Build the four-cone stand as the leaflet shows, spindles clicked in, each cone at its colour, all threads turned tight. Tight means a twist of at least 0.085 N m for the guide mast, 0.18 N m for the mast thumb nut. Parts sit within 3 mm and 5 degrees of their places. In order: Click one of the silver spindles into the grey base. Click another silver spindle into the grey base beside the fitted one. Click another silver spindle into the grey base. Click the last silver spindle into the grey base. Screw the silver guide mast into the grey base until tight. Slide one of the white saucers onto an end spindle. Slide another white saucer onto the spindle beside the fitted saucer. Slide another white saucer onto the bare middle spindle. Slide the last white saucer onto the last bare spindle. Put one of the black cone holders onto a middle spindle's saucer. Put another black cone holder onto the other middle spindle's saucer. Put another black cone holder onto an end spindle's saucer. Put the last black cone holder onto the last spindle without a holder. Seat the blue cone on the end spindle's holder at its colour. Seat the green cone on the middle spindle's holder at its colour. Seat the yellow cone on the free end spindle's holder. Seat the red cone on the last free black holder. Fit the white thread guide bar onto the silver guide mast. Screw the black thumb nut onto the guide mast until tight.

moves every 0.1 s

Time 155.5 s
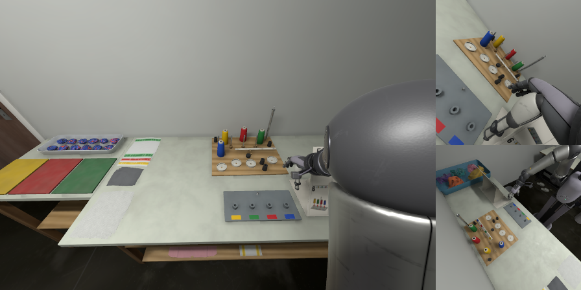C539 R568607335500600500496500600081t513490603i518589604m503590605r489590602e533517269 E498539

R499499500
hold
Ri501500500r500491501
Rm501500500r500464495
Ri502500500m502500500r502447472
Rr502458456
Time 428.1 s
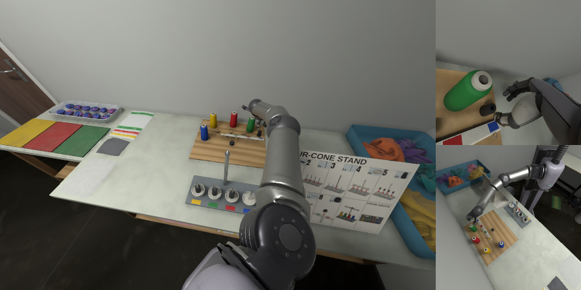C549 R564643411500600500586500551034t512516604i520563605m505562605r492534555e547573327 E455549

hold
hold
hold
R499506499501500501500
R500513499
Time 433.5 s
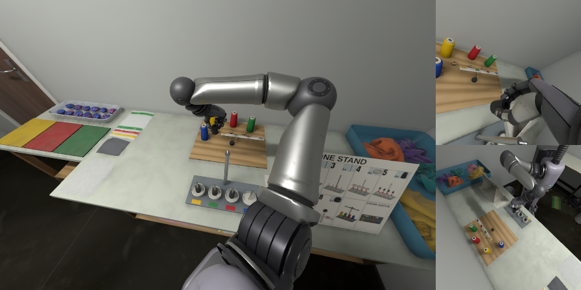C549 R497590350500600502587499550017t513523605i520552605m505552605r492536547e549541318 E455549

R482469441
R485477445e490474486
R487489454
R490498467
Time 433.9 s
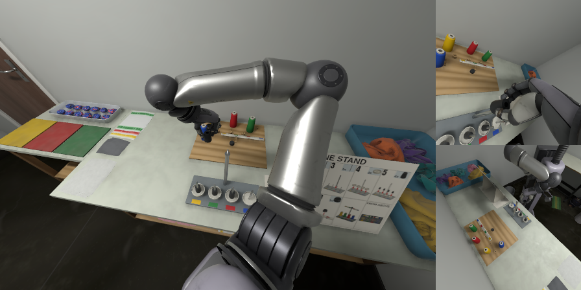C549 R492582332500600502587499550017t513523605i520552605m505552605r492536547e545532314 E455549

R494502482
Rt500508498
R499500498t500506499i499497500m500496499
hold
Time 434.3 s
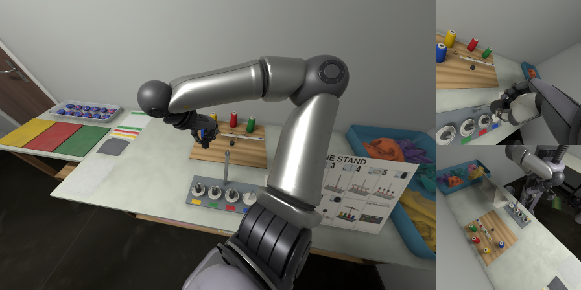C549 R490582328500600501587500550017t513523605i520552605m505552605r492536547e544531313 E455549

Ri499497499
Rt500507498r500500501
hold
R499500499
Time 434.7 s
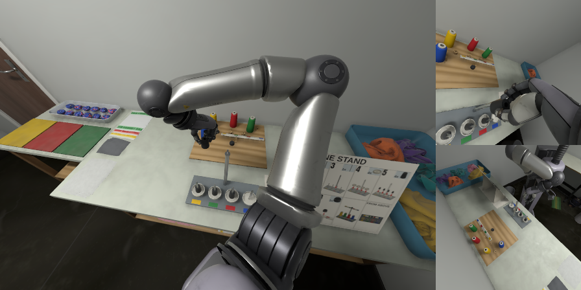C549 R490582328500600501587500550017t513522605i520552605m505552605r492536548e544531313 E455549

R498500499
hold
hold
hold
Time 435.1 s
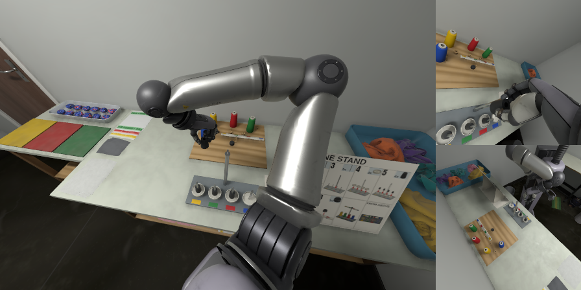C549 R490582328500600501587500550017t513522604i520552605m505552605r492536548e544531313 E455549

hold
B497499500
B489495500
B476490500
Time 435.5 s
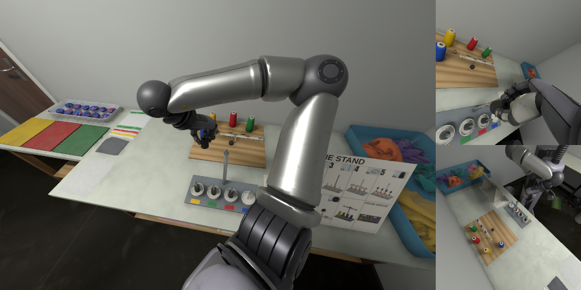C549 R491583328500600500587500550017t513522604i520552605m505552605r492536548e544531313 E455549

B462485500
R505498497500500501500 B452481500
B447479500
R500499499 B446478500
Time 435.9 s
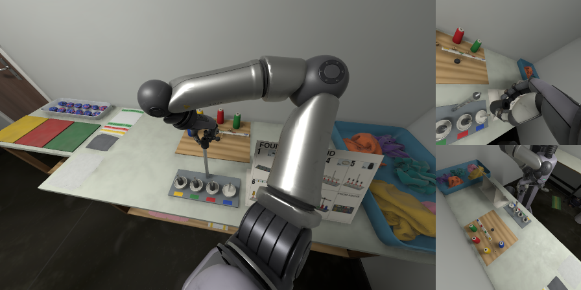C549 R490582328499600500587501550017t513522604i520552605m505552605r492536548e541531315 E455549

B449479500
B455482500
B464486499
B476490499
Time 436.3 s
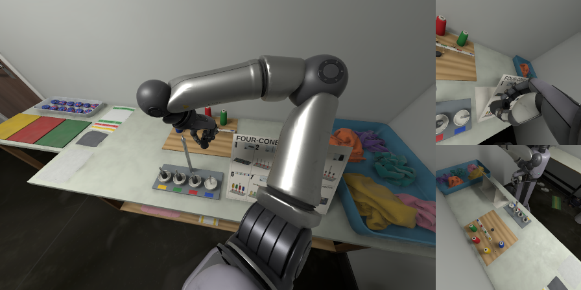C549 R490582328499600500587501550017t513522604i520552605m505552605r492536548e541531314 E455549

B490496500
hold
hold
hold
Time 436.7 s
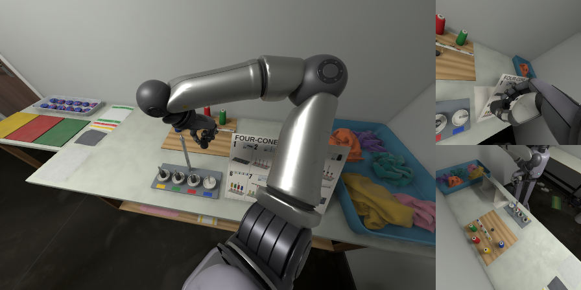C549 R490582328500600500587500550017t513522604i520552605m505552605r492536548e544531313 E455549

hold
Rt499507499i500498500m500496498
hold
hold
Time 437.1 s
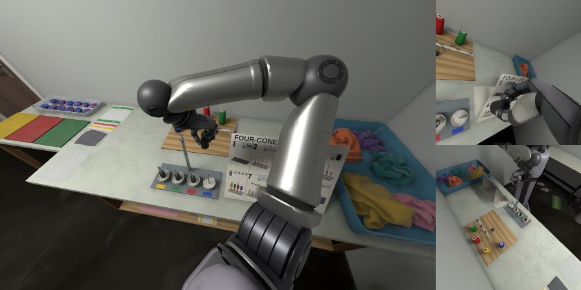C549 R490582328499600500587501550018t512522605i520552606m505552605r492536548e544531313 E455549

hold
hold
hold
R500511499
R499524499
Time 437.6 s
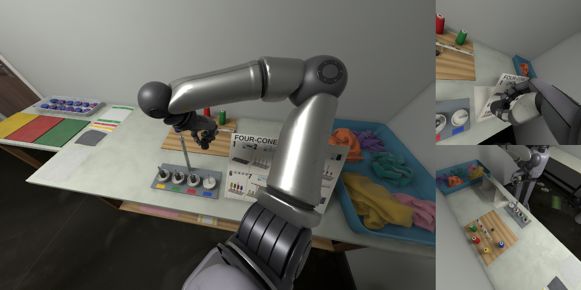C549 R490584328499600500587501550018t512522605i520552606m505552605r492536548e544531314 E455549

R499541500
R499552500t501507498
R500560500
R500563499
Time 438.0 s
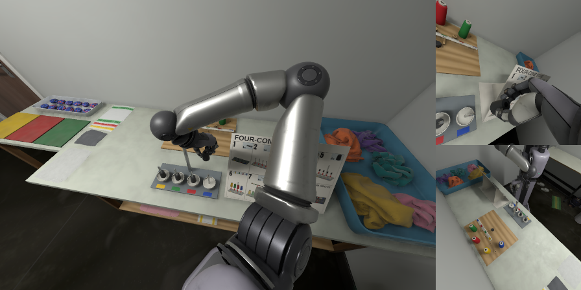C549 R490603328500600500587500550017t513522604i520552606m505552605r492536548e541535317 E455549

R500563499t501508498i499497499m499495498
R500560499500500500500t501509498m499494498r500500499
R500550499
R500537499i500496499
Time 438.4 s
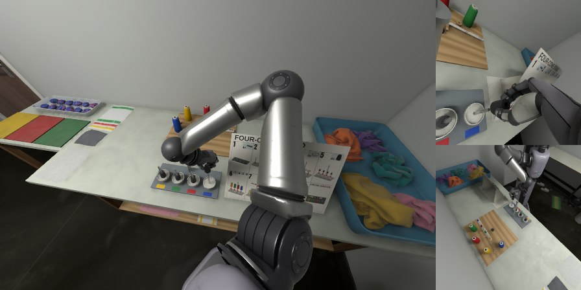C549 R490623328500600500587500550017t513523604i520552606m504552605r492536547e534541322 E455549

R500521499500500500500t500509498
R500509499t499506498i500498499m500497498
hold
hold
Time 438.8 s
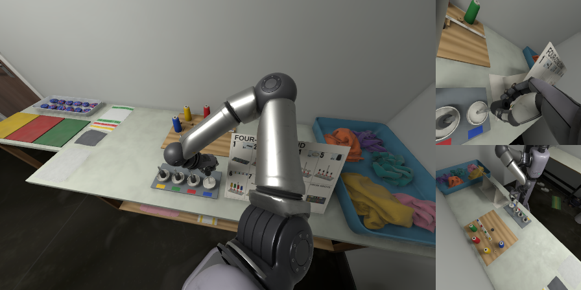C549 R490626328500600500587500550017t513522604i520552605m504552604r492536547e531542324 E455549

Rt500506499r500500501
hold
hold
R500501499501500500500
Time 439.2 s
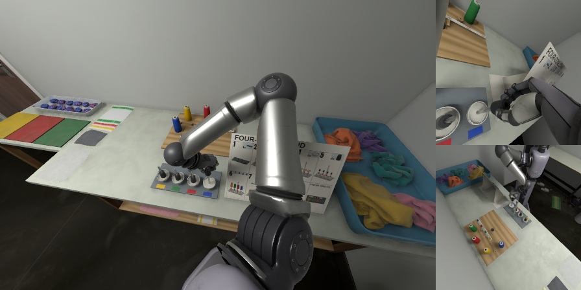C549 R490626328500600500587500550017t513522604i520552605m504552604r492536548e531542324 E455549

R501504499
R501506499501500500500
R501506499
R500506499
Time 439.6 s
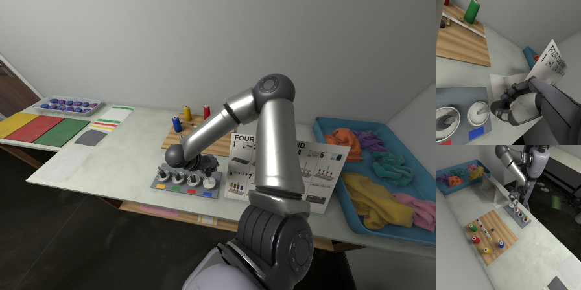C549 R491628328500600501587500550017t513522604i520552605m504552604r492536548e531543324 E455549

R500506499
hold
hold
hold
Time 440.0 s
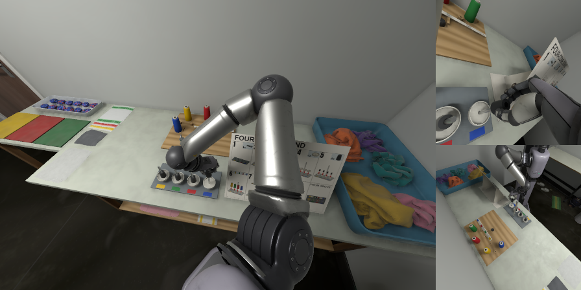C549 R491630328500600501587500550017t513522604i520552605m504552604r492536548e530544324 E455549

hold
R499509499e498507504
R499520499
R500531499
R500536499
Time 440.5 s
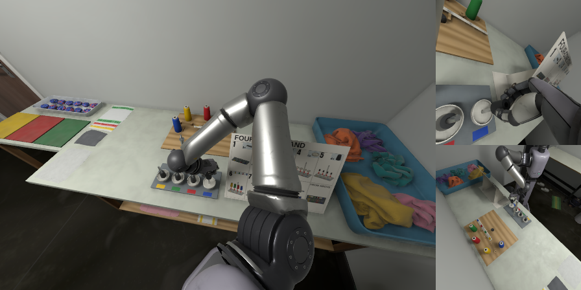C549 R491636328500600501587500550017t513522604i520552605m504552604r492536548e528547326 E455549

R500535499
R500530499
R500521499
R500514499
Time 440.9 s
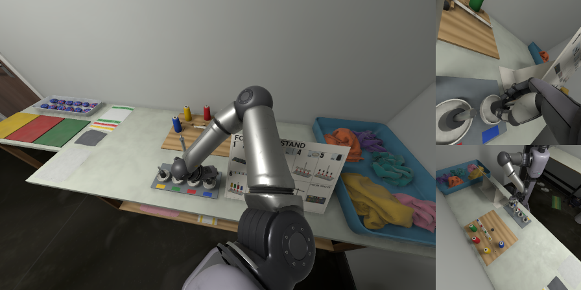C549 R491647328500600501587500550017t513522604i520552605m504552604r492536548e522552328 E455549

hold
Rt500505499m500497499
Rt500502500i500499500m500499500
Rt500499500i500501500m500501500
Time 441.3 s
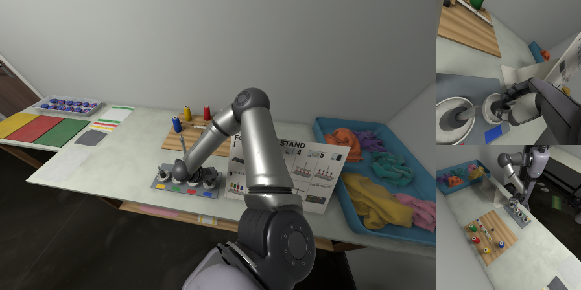C549 R491649328500600501587500550018t513522604i520552605m504552605r492536548e521553328 E455549

Rt500498500i500502500m500502500
Rt500497500i500504500m500503500
Rt500496500i500505500m500504500
Ri500507500m500506500r500499503
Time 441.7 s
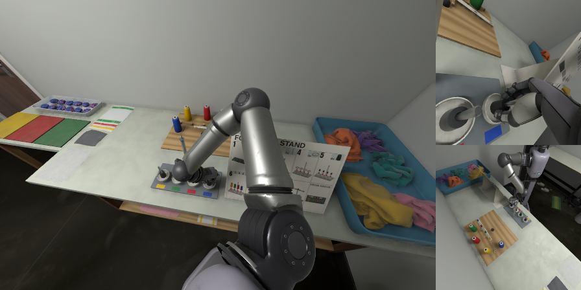C549 R491649328500600501587500550025t513519605i520556605m504556605r492536548e521553328 E455549

Rr500499504
Rm501504501r500499505
Rr500499504
Rr500499503
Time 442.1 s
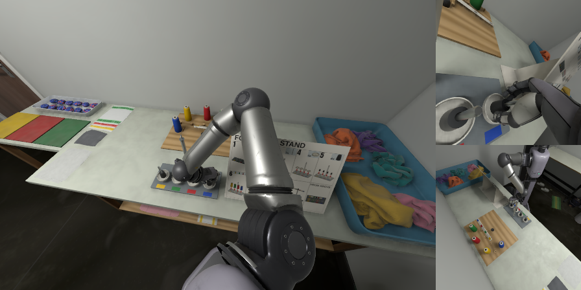C549 R491649328500600501587500550032t513517605i520561605m505561605r492534554e521553328 E455549

hold
hold
R499489499500498500500t500492500i499508500m500508500
R499477499500495500500t500491500i499510500m500510500
R499467500500489500500
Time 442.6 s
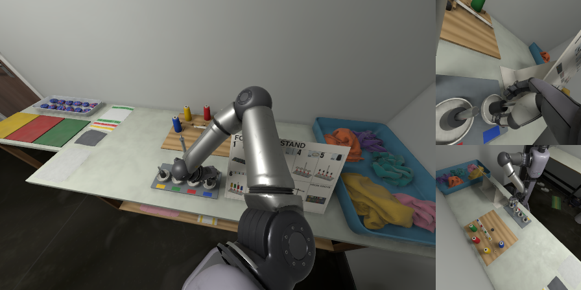C549 R491645328500600501586500552044t512511605i520567605m505568606r492534555e523551327 E455549

R499463502500483500500i500504500
R498462506501478500500
R496463510501476500500
R494464516500476500500
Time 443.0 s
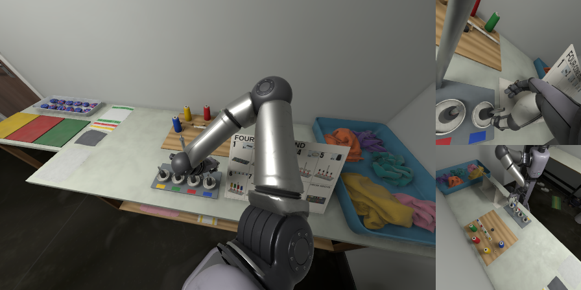C549 R490633330499600501571500570051t512508605i520571605m505571606r492534555e531544324 E455549

R492465521500476500500
R490466527500476499500e531495491
R487467533501476499500
R484468541500476499500
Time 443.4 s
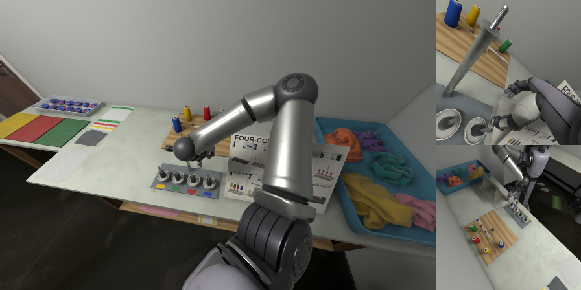C549 R487621339499600501548500588051t512508605i520571605m505571606r492534555e542541321 E455549

R482470549500476500500
R480472555500477500500
R479476560501478500500
R478481563501481499500
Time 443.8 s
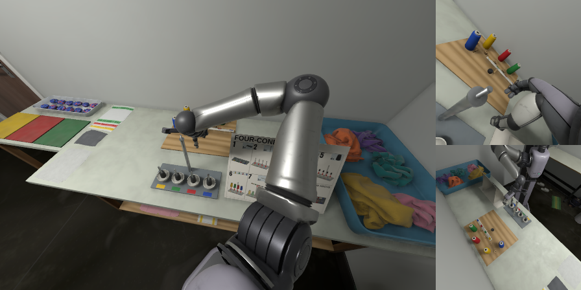C549 R480611358499600500522501597051t512508605i520571605m505571606r492534555e545542320 E455549

R477486564501483499500
R476493565501487500500
R476498565501490500500
R476505565501493500500
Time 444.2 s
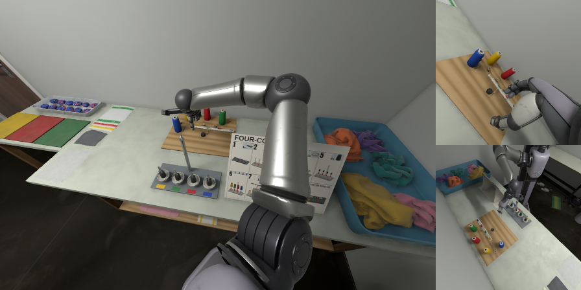C549 R472608380500600500506500600051t512508605i520571605m505571606r492534555e536543323 E455549

R476511563501495500500
R477520561
R478527556501497501500
R484531541
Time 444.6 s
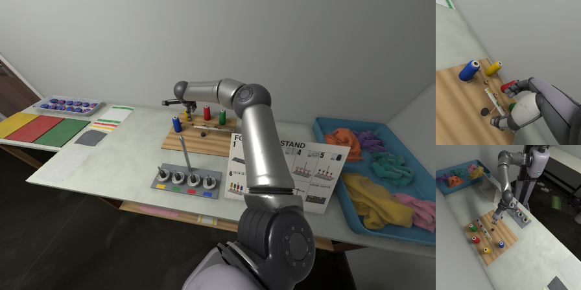C549 R465613402500600500501500600051t512508605i520571605m505571606r492534555e519552328 E455549

R490530524
R495521510
hold
hold
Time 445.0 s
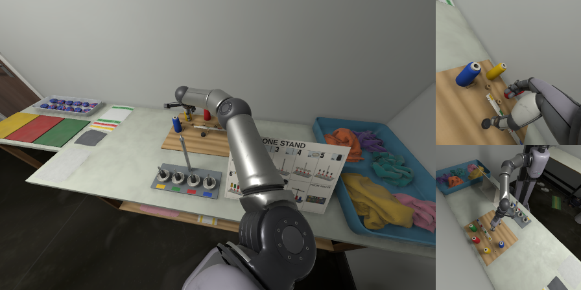C549 R462622409500600500499500600051t512508605i520571605m505571606r492534555e511560329 E455549

R499500498500500500500
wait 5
R501498499
hold
hold
hold
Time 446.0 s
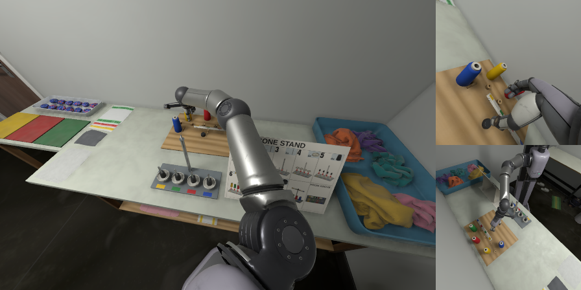C549 R462622409500600500499500600051t512508605i520571605m505571606r492534555e511561329 E455549

B501500500
B509502500
B524506500
B539509500
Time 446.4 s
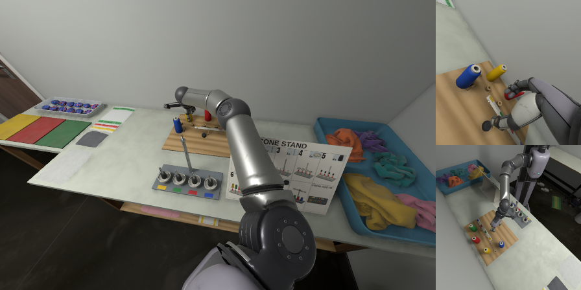C548 R462621409499600501499499600051t512508605i520571605m505571606r492534555e509561330 E455549

B547511500
B548511499
B541509499
R503497497 B527506500
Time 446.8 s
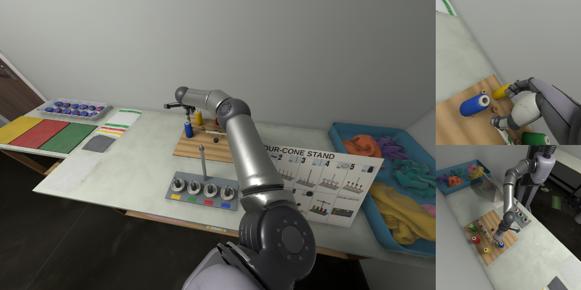C549 R463622409500600500499500600051t512508605i520571605m505571606r492534555e512561328 E455549

hold
hold
hold
hold
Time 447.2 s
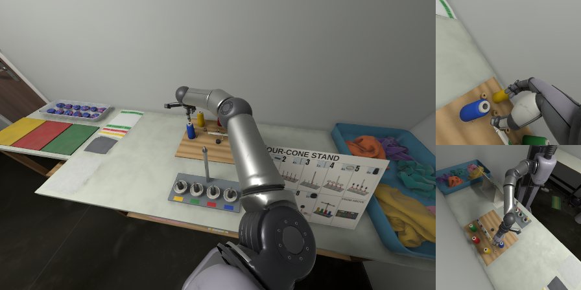C549 R463621409499600501500499600051t512508605i520571605m505571606r492534555e511560329 E455549

hold
hold
hold
hold
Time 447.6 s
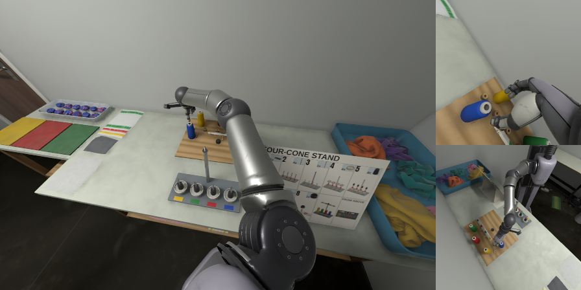C549 R462622409500600500499500600051t512508605i520571605m505571606r492534555e511561329 E455549

R501505498
R500513498
R500517498
R500516498
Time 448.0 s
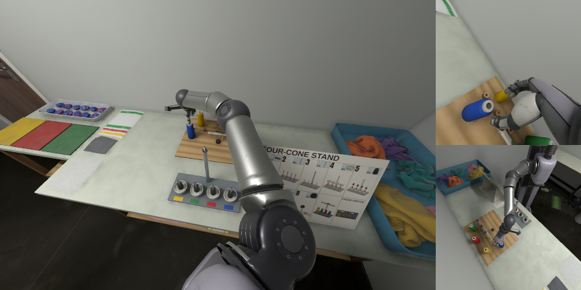C549 R463625409500600500499500600051t512508605i520571605m505571606r492534555e511562329 E455549

R500510499
hold
hold
hold
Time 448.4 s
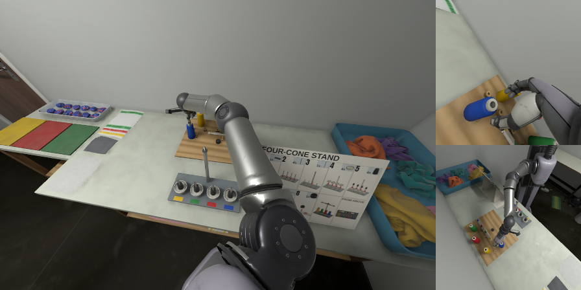C549 R462628409500600500499500600051t512508605i520571605m505571606r492534555e510564329 E455549

hold
R495505498
R491511498
R491518498
R494522499
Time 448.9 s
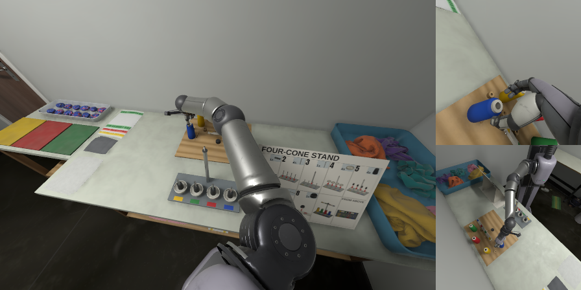C549 R460632408500600500499500600051t512508605i520571605m505571606r492534555e507566329 E455549

R498522499
R500519499500500500500
R501512499
hold
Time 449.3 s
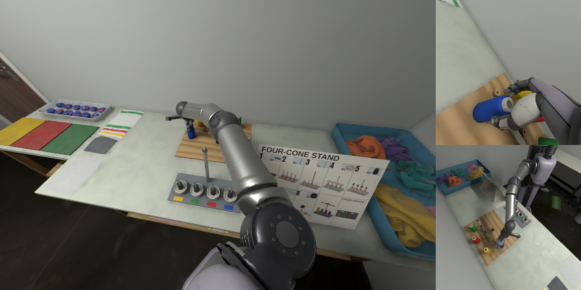C549 R460639409500600500500500600051t512508605i520571605m505571606r492534555e505571329 E455549

hold
R500499498t500505500i500496500m500496500
Ri500495500m500495500
Rt500505500i500495500m500495500
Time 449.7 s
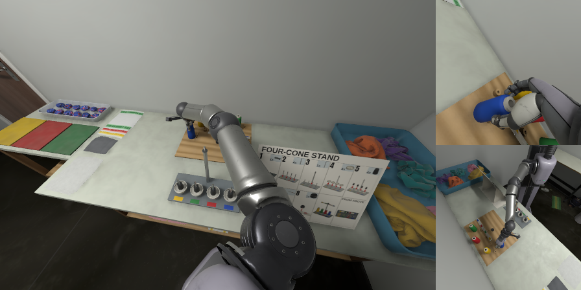C549 R460639408500600500499500600045t513511605i520568605m505568606r492534555e505571329 E455549

Rt500504500i500495500m500495500
Rt500504500i500495500m500494500
Rt500504500i500495500m500494500
Rt500499500i500495500m500494500
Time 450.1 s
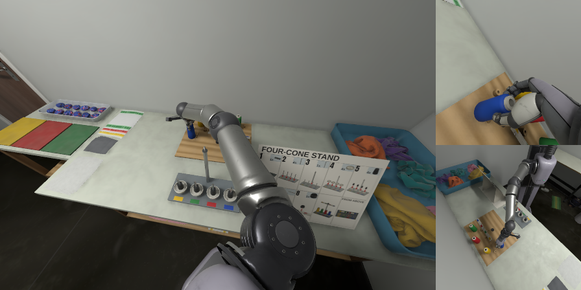C549 R460639408500600500499500600036t513514605i520562605m505563606r492534555e505571329 E455549

Rt500501500i500499500m500498499
R500499499t500506499i500499500m500498499
Rt501512498i500498499m500497498r500500498
Rt501514498i500495499m500495499
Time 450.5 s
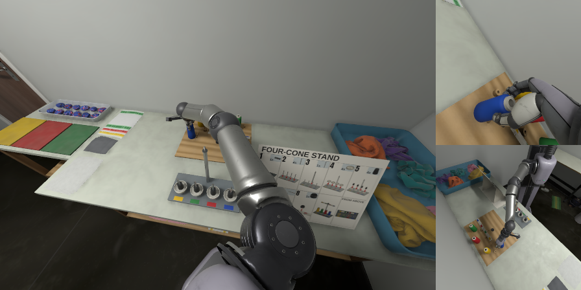C549 R460639409500600500500500600035t513515604i520561605m505562605r492534555e505571329 E455549

Rt501512498m500494498r500500497
Ri499494499m500493498
Rr500500498
Rr500500498
hold
Rr500500498
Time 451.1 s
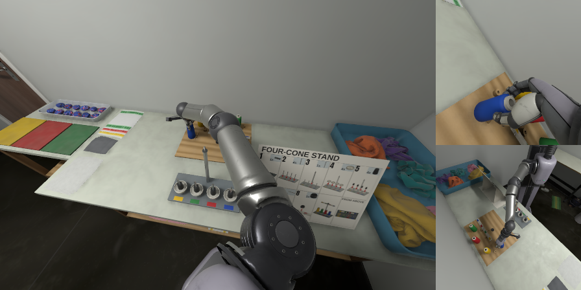C549 R460639409500600500499500600034t513515604i520561605m506562605r492534550e505571329 E455549

R500493498500499500500
R500484498500498500500r500501498
R504471493500495500500
R508460485500491500500
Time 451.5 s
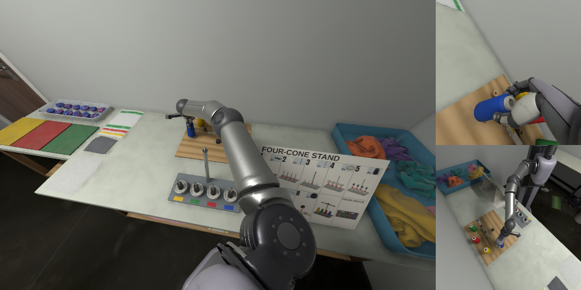C549 R461634407500600500496500600034t513515604i520561605m506562605r492535548e508568329 E455549

R514452477500488500500r500501499
R517449471500488500500
R519448467500488500500
R519448465499489500500
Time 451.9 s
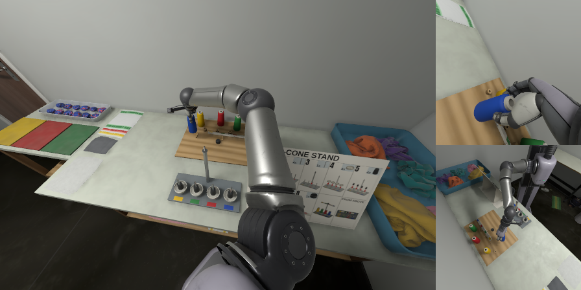C549 R466616398500600500482500598034t513515604i520561605m506562605r492536547e524553328 E455549

R521449464499490500500
R521450464499490500500
R523452462500490500500
R523454461500489499500
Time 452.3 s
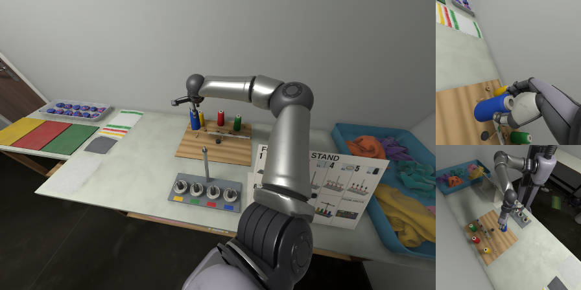C549 R474600386499600500470500595034t513515604i520561605m506562605r492536547e542547323 E455549

R524457458500489499500
R525460456499488499500e547523487
R527464454499487500500e544538490
R529468452499487500500e538548492
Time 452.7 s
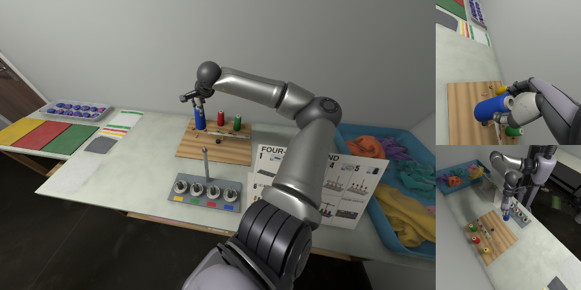C549 R482586371499600500456500590034t513515604i520561605m506561605r492536547e559554319 E455549

R530476452500485499500e531551492
R530486453500484499500
R526499461500484499500
R518510473499487499500
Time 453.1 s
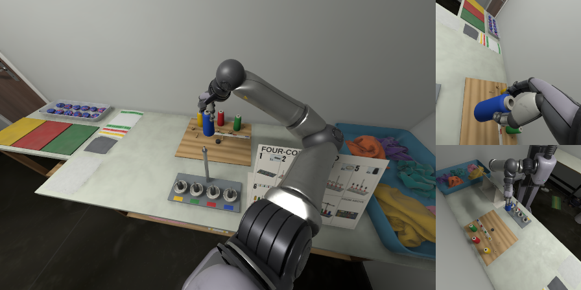C549 R492582356499600501440499580034t513515604i520561605m506561605r492536547e569571316 E455549

R509514485499490499500
R503510494
hold
hold
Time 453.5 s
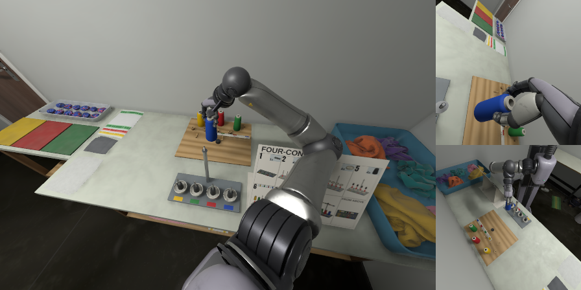C549 R493586354500600500435500576034t513515604i520561605m506562605r492536547e571577314 E455549

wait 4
R499500500
hold
hold
hold
B499500500
